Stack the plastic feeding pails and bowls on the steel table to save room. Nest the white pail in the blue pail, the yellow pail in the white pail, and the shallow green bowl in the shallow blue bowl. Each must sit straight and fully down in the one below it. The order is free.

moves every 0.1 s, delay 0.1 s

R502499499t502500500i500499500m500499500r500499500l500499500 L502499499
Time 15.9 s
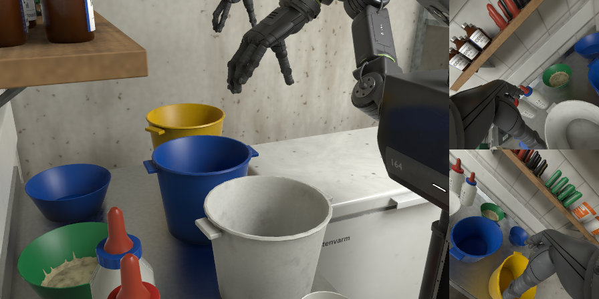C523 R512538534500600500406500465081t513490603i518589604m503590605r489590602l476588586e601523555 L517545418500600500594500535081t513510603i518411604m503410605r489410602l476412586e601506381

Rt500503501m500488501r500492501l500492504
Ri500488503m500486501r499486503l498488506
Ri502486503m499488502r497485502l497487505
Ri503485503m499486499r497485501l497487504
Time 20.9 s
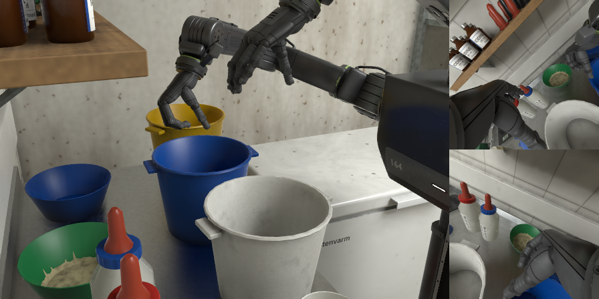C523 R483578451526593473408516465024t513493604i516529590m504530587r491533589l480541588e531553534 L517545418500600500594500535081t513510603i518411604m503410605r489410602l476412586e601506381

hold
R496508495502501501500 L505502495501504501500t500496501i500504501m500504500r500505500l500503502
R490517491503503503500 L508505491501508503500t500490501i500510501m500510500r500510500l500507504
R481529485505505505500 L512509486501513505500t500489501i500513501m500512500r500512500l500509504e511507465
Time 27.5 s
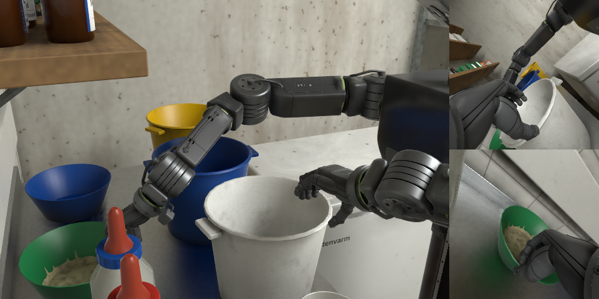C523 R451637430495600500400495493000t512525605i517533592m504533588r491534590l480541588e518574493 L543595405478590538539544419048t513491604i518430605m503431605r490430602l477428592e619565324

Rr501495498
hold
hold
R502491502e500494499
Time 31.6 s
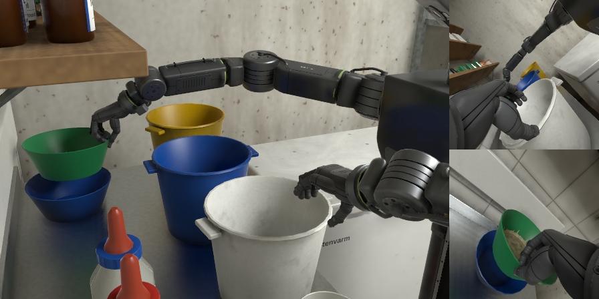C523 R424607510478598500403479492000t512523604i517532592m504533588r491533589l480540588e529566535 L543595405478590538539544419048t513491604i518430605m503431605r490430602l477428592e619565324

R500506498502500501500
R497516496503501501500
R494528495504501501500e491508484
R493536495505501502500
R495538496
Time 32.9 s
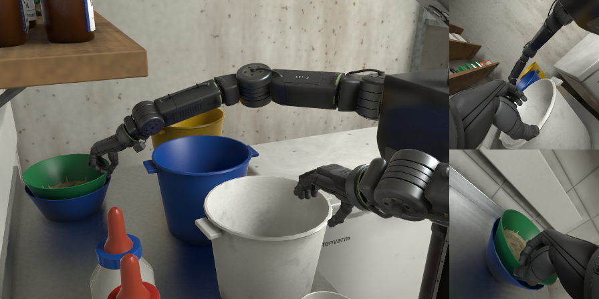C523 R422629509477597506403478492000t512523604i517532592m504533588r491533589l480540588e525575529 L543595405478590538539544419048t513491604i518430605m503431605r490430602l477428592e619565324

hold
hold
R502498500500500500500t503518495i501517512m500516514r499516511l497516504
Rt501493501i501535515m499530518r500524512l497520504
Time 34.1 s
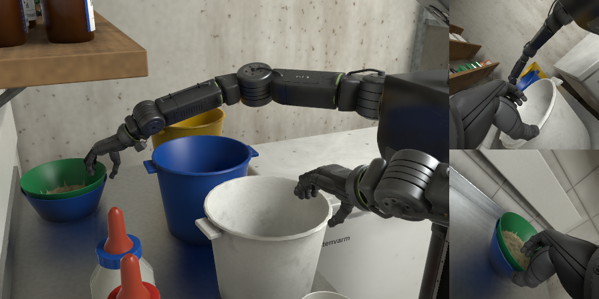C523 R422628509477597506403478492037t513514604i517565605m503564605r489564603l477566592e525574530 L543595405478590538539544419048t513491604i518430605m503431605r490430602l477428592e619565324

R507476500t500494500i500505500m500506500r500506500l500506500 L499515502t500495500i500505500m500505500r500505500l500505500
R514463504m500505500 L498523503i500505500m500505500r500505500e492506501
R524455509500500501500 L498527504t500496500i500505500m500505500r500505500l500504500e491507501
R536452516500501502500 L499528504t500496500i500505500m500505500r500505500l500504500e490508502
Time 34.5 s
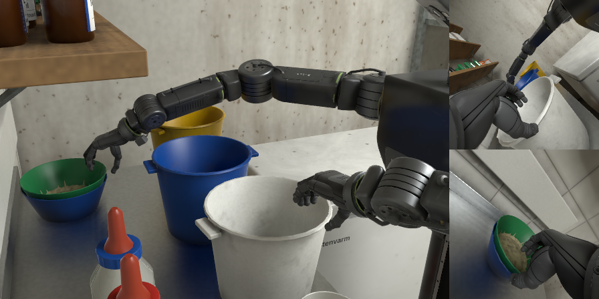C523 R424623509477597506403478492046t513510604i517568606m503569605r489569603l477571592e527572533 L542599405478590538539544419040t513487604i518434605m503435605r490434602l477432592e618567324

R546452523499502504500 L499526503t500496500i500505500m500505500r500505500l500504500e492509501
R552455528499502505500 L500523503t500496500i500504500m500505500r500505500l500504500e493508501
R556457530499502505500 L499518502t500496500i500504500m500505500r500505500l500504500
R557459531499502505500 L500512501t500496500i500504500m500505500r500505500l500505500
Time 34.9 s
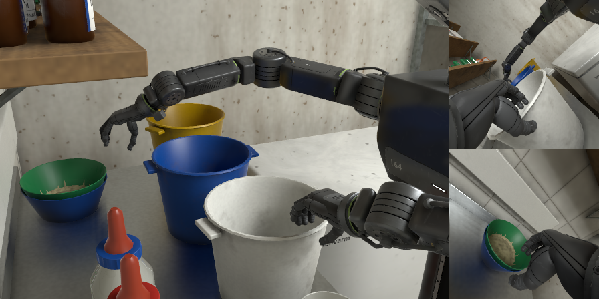C523 R436608515474596506404474494048t513509604i517569606m503569605r489570603l477572592e538566548 L541607407478590538539544419030t513483605i518440605m503441605r490440602l477437592e615569324

R558462531498502505500 L500506500500500500500t500496500i500504500m500505500r500505500l500505500
R560466533498503504500 Lt500496500i500504500m500505500r500505500l500505500
R562469534499503505500 Lt500495500i500504500m500505500r500505500l500505500
R564474535499503505500 Lt499495500i500505500m500505500r500505500l500505500
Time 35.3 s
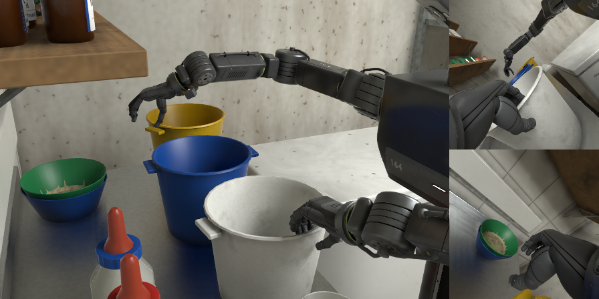C523 R454596525468595505405468496048t513509604i517569606m503569605r489570603l477572592e554570563 L541611407478590538539544419020t513478605i518445605m504447605r490446602l477443592e614570324

R565479536499502505500e558535523 Lt499495500i500505500m500505500r500505500l500505500
R566486536499502504500e561539519 Lt500495500i500505500m500505500r500505500l500505500
R566492536499502504500e563543513 Lt500495500i500505500m500505500r500505500l500505500
R565498535499502504500e564542507 Lt500495500i500505500m500505500r500505500l500506500
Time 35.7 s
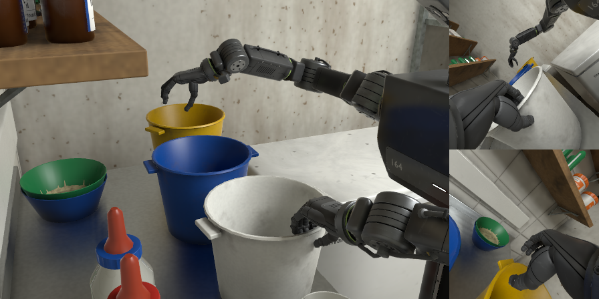C523 R474588536462592505408462499048t513509604i517569606m503569605r489570603l477572592e574580571 L541611407478590538539544419009t512473605i518450605m504453605r490452602l477449592e614570324

R563502534499503504500e564540501 Lt500495500i500505500m500504500r500504500l500506500
R557508531499502503500e560536496 Lt500499500i500505500
R548513527500502503500e554531492 Lt501488495i500507497m500502498r500504500l500505500
R535518519e542524491 Lt503476488i499513493m500505496
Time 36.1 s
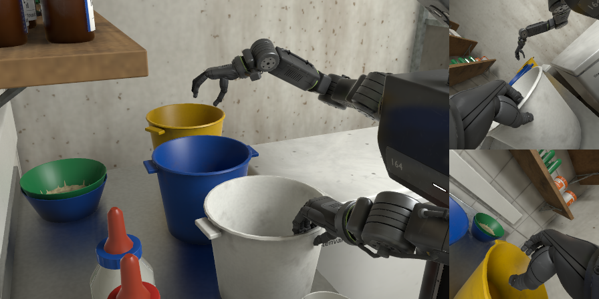C523 R491588546458591505409458502048t513509604i517569606m503569605r489570603l477572592e594593572 L541611407478590538539544419002t513469605i518453606m504457606r490457602l476455592e614570324

R522521511e530517492 Lt505466481i498517490m501507495
R512516505 Lt504469483i498516492l501503499
Lt503471484i498517492m501508496
hold
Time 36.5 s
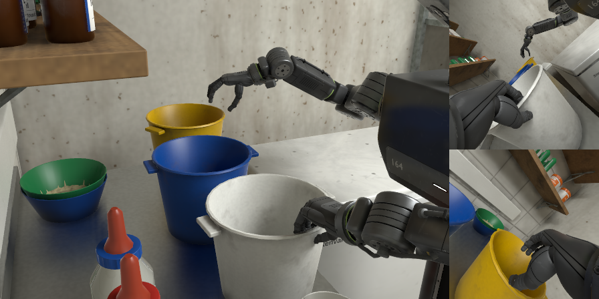C523 R502594552456590506410456503048t513509604i517569606m503569605r489570603l477572592e605599570 L541611407478590538539544419000t514466604i519455605m505458604r489460603l477457592e614570324

Li497518491l501503499
Lm498509495
hold
hold
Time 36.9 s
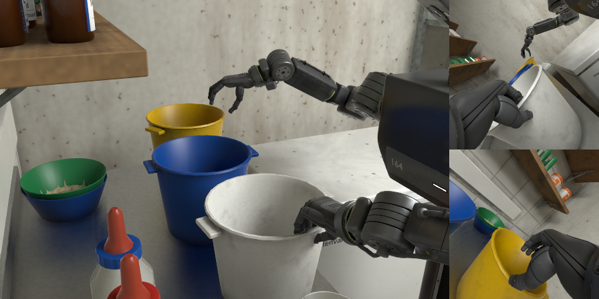C523 R502595552456590506410456503048t513509604i517569606m503569605r489570603l477572592e606600570 L541611407478590538539543419000t514466604i518455605m506458605r490460603l477459592e614570324

hold
L502499499
L502499498
hold
hold
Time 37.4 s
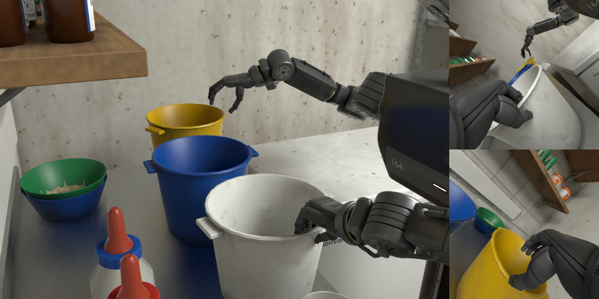C523 R502595552456590506410456503048t513509604i517569606m503569605r489570603l477572592e606600570 L541611407478590538539543419000t514466604i518455605m505458604r490460603l477459592e614570324

hold
hold
L501491500
L501481500
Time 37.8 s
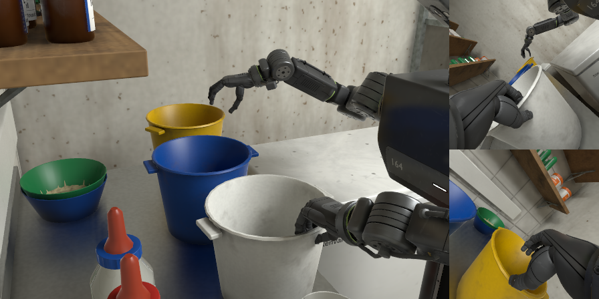C523 R502595552456590506410456503048t513509604i517569606m503569605r489570603l477572592e606600570 L541611407478590538539543419000t514466604i518455605m505458604r490460603l477459592e614570324

L501467499t501472485l502502499
L501455499501501500500
L501443499e503479502
L501434499501502501500e502476503
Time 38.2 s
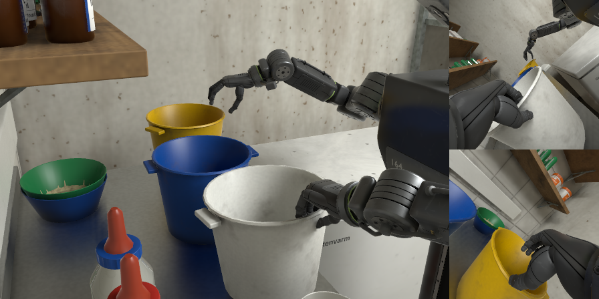C523 R502595552456590506410456503048t513509604i517569606m503569605r489570603l477572592e606600570 L541600406479590538539543419000t515466604i518455605m505459604r490460603l478459592e615567324

L500428499e500475504
L499426501501502501500e496474506
L496427506501502501500e489472509
R501500500 L492429514501502501500e481469513
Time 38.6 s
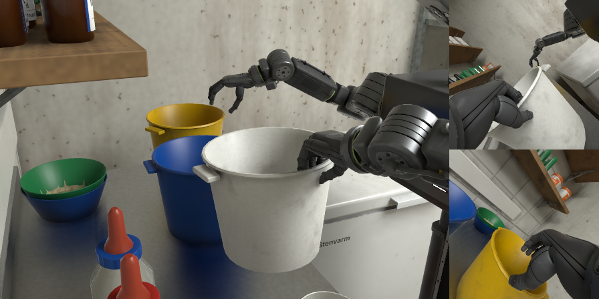C523 R502595552456590506410456503048t513509604i517569606m503569605r489570603l477572592e606600570 L540578406479590538538543418000t515466604i518455605m505459604r490460603l478459592e615559325

L486436526501502501500e471467518
L480445538501502501500m499507496e462467524
L474459548501502501500e456468530
L470472556501502501500e452472535
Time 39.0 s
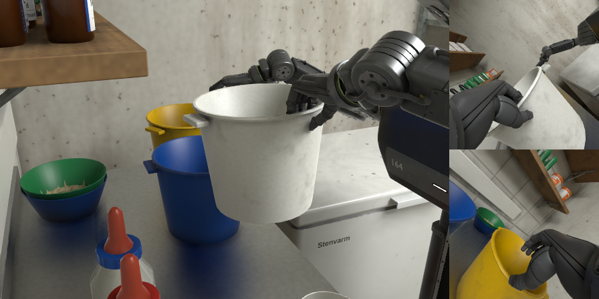C523 R502595552456590506410456503048t513509604i517569606m503569605r489570603l477572592e606600570 L535559415480590538536543417000t514466604i518455605m504459604r490460603l478459592e607549331

L467484560501502501500e450476540
L466493562
L465498563501502501500
L465500563
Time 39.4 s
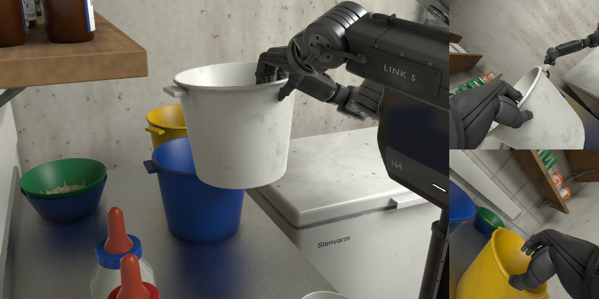C523 R502595552456590506410456503048t513509604i517569606m503569605r489570603l477572592e606600570 L525553434482591538534542416000t514466604i518455605m503459604r490460603l478459592e591540343

L466501561
L469501557502501502500
L473501551502501502500t500472485l500502499
L477501543502501502500
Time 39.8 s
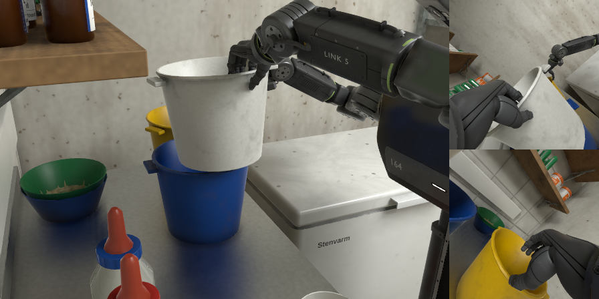C523 R502595552456590506410456503048t513509604i517569606m503569605r489570603l477572592e606600570 L515554451483591538533542415000t514466604i518455605m503459604r490460603l478459592e577538360

L481501534
L486500525
L491500516
hold
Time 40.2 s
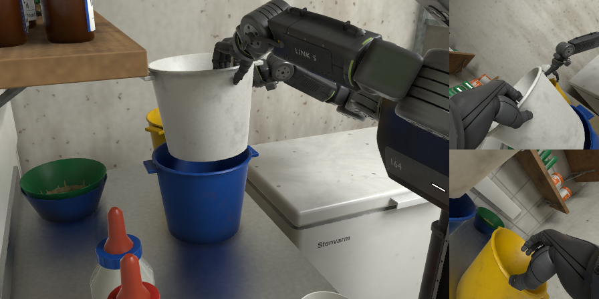C523 R502595552456590506410456503048t513509604i517569606m503569605r489570603l477572592e606600570 L507554465483590539531543415000t514466604i518455605m503459604r490460603l477459592e569539372

L500499502501500501500
hold
hold
hold
L502507500502500503500
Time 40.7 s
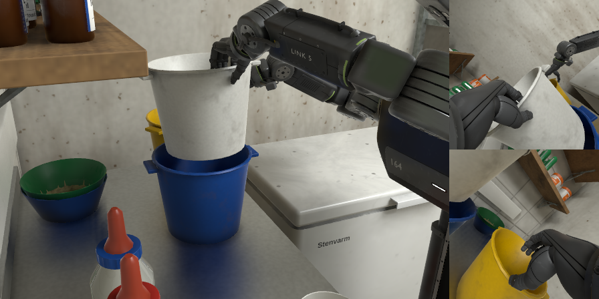C523 R502595552456590506410456503048t513509604i517569606m503569605r489570603l477572592e606600570 L507554466482590539531543415000t514466604i518455605m503459604r490460603l477459592e568540374

L502518501503500504500e499507494
L502531501503500505500t499472485l500502499
L502541501503500505500
L502551500
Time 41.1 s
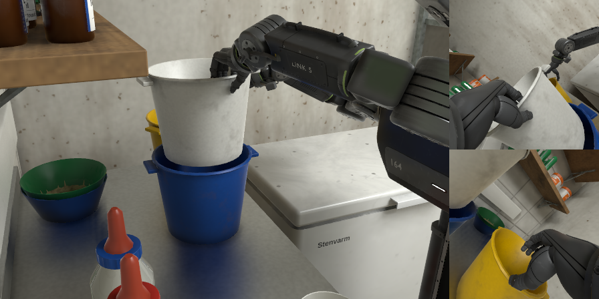C523 R502595552456590506410456503048t513509604i517569606m503569605r489570603l477572592e606600570 L506561467479589541530546416000t514466604i518455605m503459604r490460603l477459592e568541372

L501557500502500503500
L502558499e492525494
L502555500
L502548499
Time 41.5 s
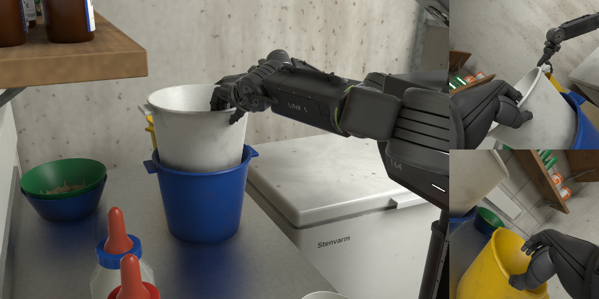C523 R502595552456590506410456503048t513509604i517569606m503569605r489570603l477572592e606600570 L506579467477588542529548417000t514467604i518455605m503459604r490460603l477459592e566549369

L502542499
L502534499
L502527499
L502519500
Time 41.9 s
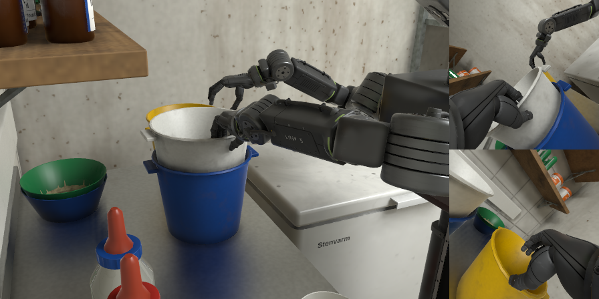C523 R502595552456590506410456503048t513509604i517569606m503569605r489570603l477572592e606600570 L506591467477588542529548417000t514467604i518455605m503459604r490460603l477459592e564556368

L502513500
L502509500t498473485i498519490l500502499
L502506499
L502504499
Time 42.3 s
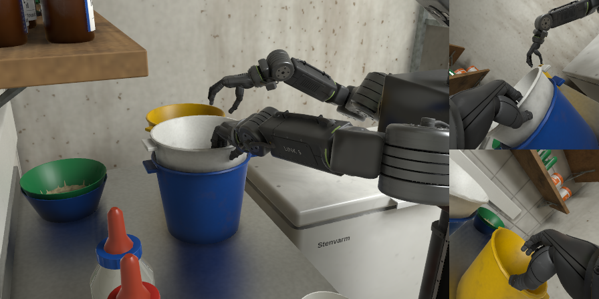C523 R502595552456590506410456503048t513509604i517569606m503569605r489570603l477572592e606600570 L506597467477588542529548417000t513467604i518455605m503459604r490460603l476459592e563559368

hold
hold
L501500500
hold
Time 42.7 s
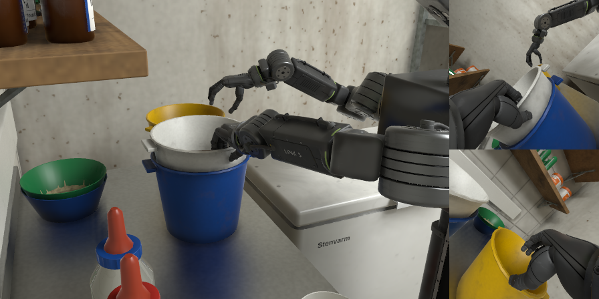C523 R502595552456590506410456503048t513509604i517569606m503569605r489570603l477572592e606600570 L506598467477588542528548417000t513466603i517455605m503459604r490460603l476459591e563560368

hold
hold
Lt500475488i499518491m502508496l500502500
L502499499500500500500t499487495i500509496m501504498l500501500
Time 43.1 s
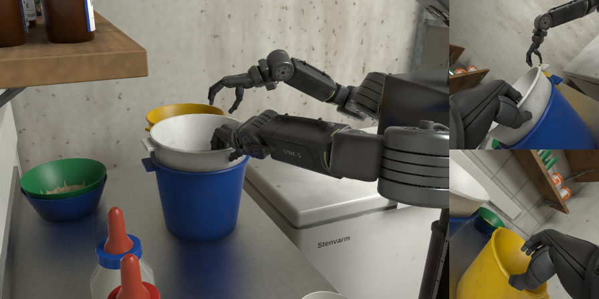C523 R502595552456590506410456503048t513509604i517569606m503569605r489570603l477572592e606600570 L506598467477588543528548417000t513466603i517455605m503459604r490460603l476459591e563560368

L502498499t500501500i500499500m499500500l500500499
Lm498499500r500499500
L502497499t499501500i499499500m499498500r500498500l500498500
Lt499502499i500499499m499498499r500497500l500498500
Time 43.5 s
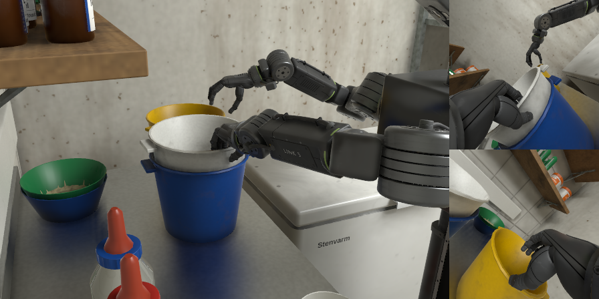C523 R502595552456590506410456503048t513509604i517569606m503569605r489570603l477572592e606600570 L506598467477588542529548417001t513468604i517452606m503457605r490460602l477458591e563560368

L502497499t499503499i500498499m499497499r500496500l499496500
Lt499510500i500491499m500489500r500489500l499486500
L501498499t500514501i500484500m500484501r500481500l499483501
Lt500518501i500482500m501480501r500479500l500482501
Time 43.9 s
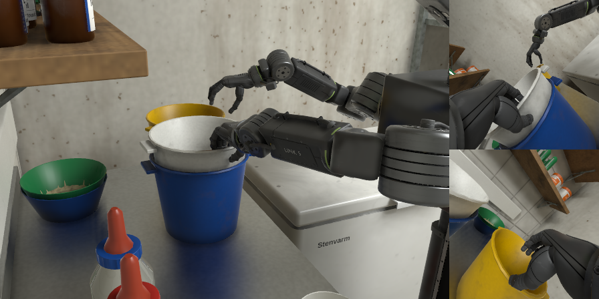C523 R502595552456590506410456503048t513509604i517569606m503569605r489570603l477572592e606600570 L506598467477588542529548417013t512474603i517447605m502450604r490452602l476450591e563559368

Lt500515501i500486501l500485501
Lt500509500i500493500m501490500r500490500l502490500
Lr500494500l501493499
Ll501496499
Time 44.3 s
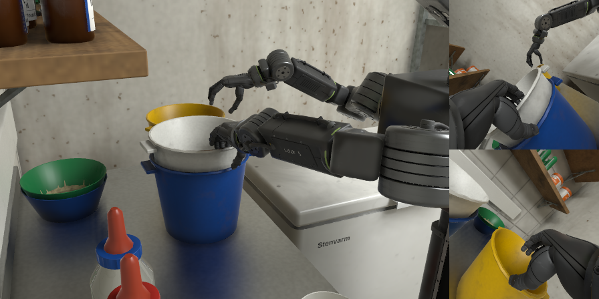C523 R502595552456590506410456503048t513509604i517569606m503569605r489570603l477572592e606600570 L506597467477588542529548417046t512490604i517431605m503432605r489433603l477432592e563559368

Rt500502500m500499500r500499500 Lt500501500
R501503500t500506500i500495500m500495500r500495500l500495500 L503493498
R500511500499500500500 L505483496
R499519500t500505500i500495500m500495500r500495500l500495500 L510472490
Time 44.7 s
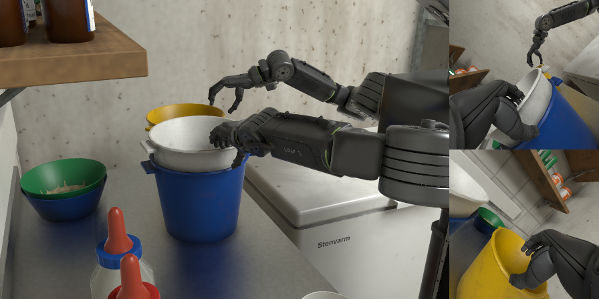C523 R502596552456590506410456503042t513512604i517567606m503567605r489567603l477569592e606600570 L506597467477588543529548417048t512491604i517430605m503431605r489431603l477429592e563559368

R498525501t500504500i500494500m500495500r500494500l500495500 L516463482e516475483
R498527501t499504500i500494500m500495500r500494500l500495500 L524461471
R498527501i500494500m500495500r500494500l500495500e504508496 L533464461
R498523500t500504500i500494500m500495500r500494500l500495500e503508496 L538469454
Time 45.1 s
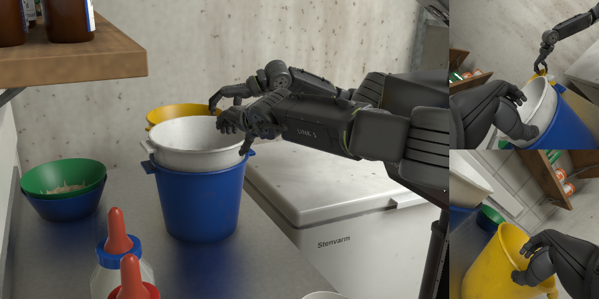C523 R501603552456590505410456504032t513516604i517561606m503561605r489561603l476563592e608601569 L510587462477588542529548417048t512491604i517430605m503431605r489431603l477429592e567552363

R499519500i500494500m500495500r500494500l500495500 L540473451
R500513499t500504500i500494500m500495500r500494500l500495500 L538477453
R500508500t500504500i500494500m500495500r500494500l501495500 L534481458
Rt500504500i500494500m500495500r500494499l501494500 L529485465
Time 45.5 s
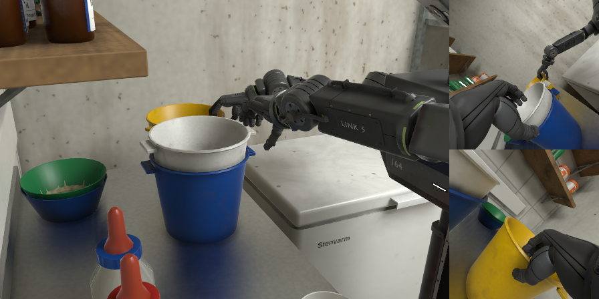C523 R500610553456590505410456503022t513520604i517554606m503555605r489554603l476557592e610603567 L521578448476587543529548417048t512491604i517430605m503431605r489430603l477429592e580548349

Rt500504500i500494500m500494500r500494499l500494500 L524488471e528501478
Rt500504500i500493499m500494499r500494500l500495500 L518491479e521500485
Rt500504500i500493499m500494499r500495500l500495500 Le512499492
Rt500505500m500495500r500496500l500494500
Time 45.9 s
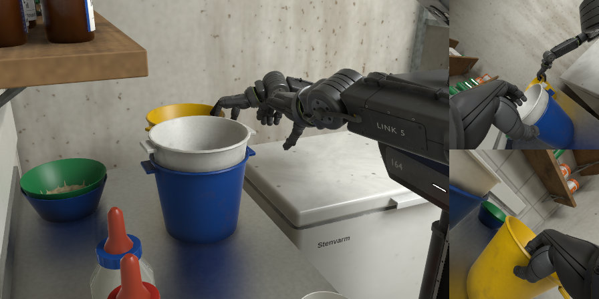C523 R500611553456590505410456504009t513525604i517546606m503548605r489546602l477550592e610604567 L529574437477587543529548417048t512491604i517430605m503431605r489430603l477429592e589548340

Rt500505500i501500500m500496500l500494500
Rt500501499i500499499m500501500r500497500l500495500
R502499499t501513495i499491496m500498498r500496500l500496500
Rt502523490i498485493m500496497
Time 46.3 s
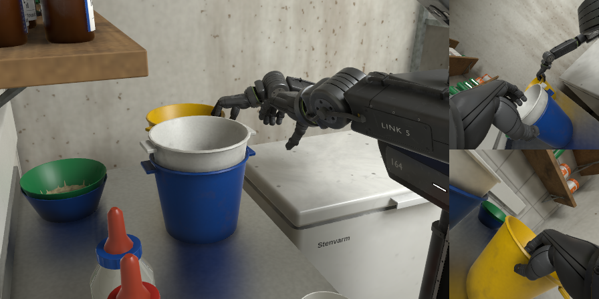C523 R500611553456590505410456504004t513528604i518545605m503545605r489542602l476543592e610604567 L530573436477588543528548417048t512491604i517430605m503431605r489430603l477429592e590548339

Rt502521491i499486494
Rt501516494i498488495m500498499
Rt499520492i495487494l501498499
Ri497486494l502496498
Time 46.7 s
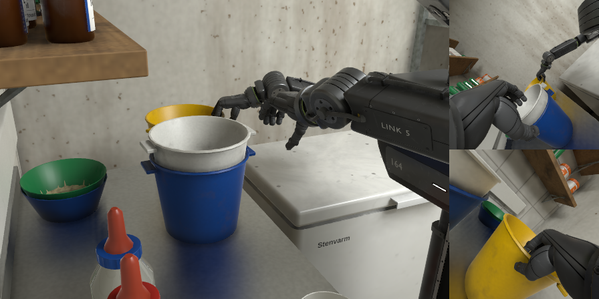C523 R500611553457590505410456504000t515530603i520543605m503541602r489539602l476543593e610604567 L530573436477588543528548417048t512491604i517430605m503431605r489430603l477429592e590548339

R501493499i498487494l503496498
R502485499t501519492
R503473500500498500500l503498499
R504461502500494500500e493489506
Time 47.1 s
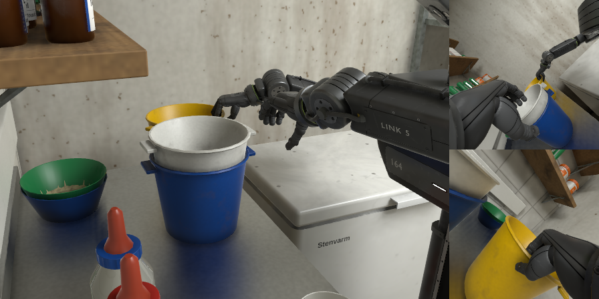C523 R500609553457590504410457504000t513530604i514543605m503541603r489539602l477541592e609603568 L530573436477588543529548417048t512491604i517430605m503431605r489430603l477429592e590548339

R505448504500490501500t502522490i502485493m501499499l501499500e489486507
R506437506501486502500t501524488i502483492m501498499l500499500e484485507
R507430507501484502500t500526486i501482490m500497498l499498499e479482508
R507427507501483502500t498526487i500482491e473480508
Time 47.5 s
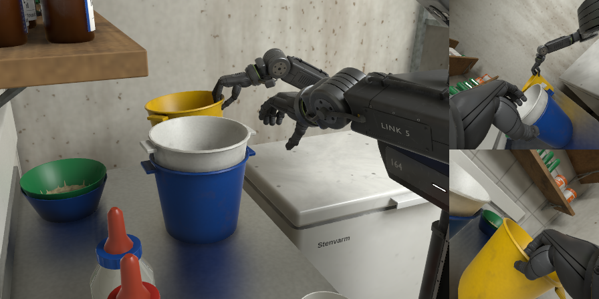C523 R501593554457590500410457494000t517532603i516543605m504541602r489539602l478542592e606599570 L530573436477588543528548417048t512491604i517430605m503431605r489430603l477429592e590548339

R506426507500482501500t497524487i499481490l500497499e471473509
R506425507500482501500t496524488l500498499e471463509
R505425504500482501500e472457508
R505426498500482502500e473453506
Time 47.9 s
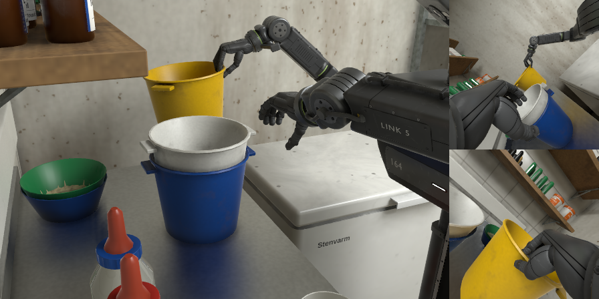C523 R502570557458591492413458477000t517533603i518543605m503540602r489539602l477541592e597590573 L530573436477588543529548417048t512491604i517430605m503431605r489430603l477429592e590548339

R506429487500481502500e471456503
R508435473500480502500e469461499 Le499499501
R510447458500479502500t494523488m501497499e471469496
R511462446500478502500e478475496
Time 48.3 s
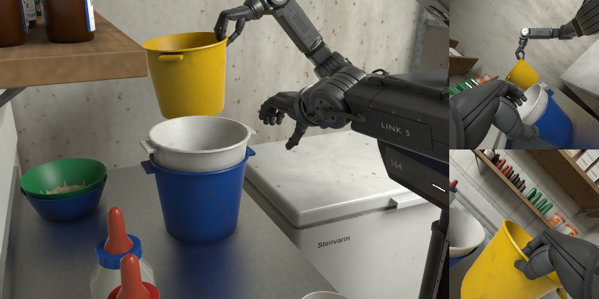C523 R504548552461590483419457459000t517533603i518543605m503540602r489539602l477541591e588576574 L530573436477588543529548417048t512491604i517430605m503431605r489430603l477429592e591549339

R512477437499478501500e484480496
R512488432499477501500e491483497
R511496431499478501500e492485497
R509499433499479501500t493523488m500497498l501498500e489486496
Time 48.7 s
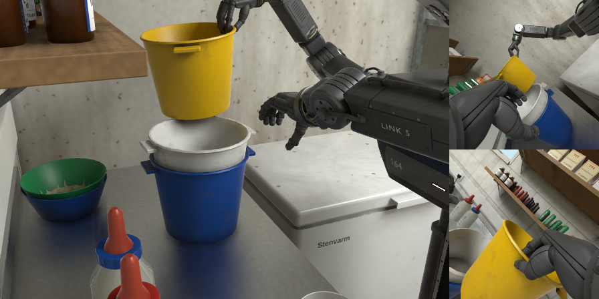C523 R506541535465590476430457442000t517533603i518543605m504540602r489539602l477541591e582568573 L530573436477588543529548417048t512491604i517430605m503431605r489430603l477429592e591548339

R507500439499481501500e485488495
R506501446499483501500
R505501456499486501500
R504500465499490501500t492523488l502497499
